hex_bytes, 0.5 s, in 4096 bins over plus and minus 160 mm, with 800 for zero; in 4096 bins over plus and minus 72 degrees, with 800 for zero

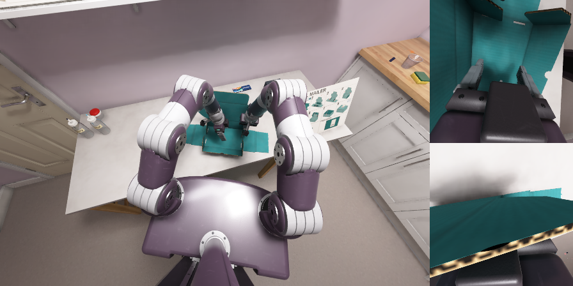R 181 755 515, -2 96 28, 99 6 -12, 0. L 57 768 473, 30 95 -3, -13 1 -99, 76. Base. Camera 843, 0 88 47, 100 0 0

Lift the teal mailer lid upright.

800800800800800800FFF418AC14E98046757F7318800800800
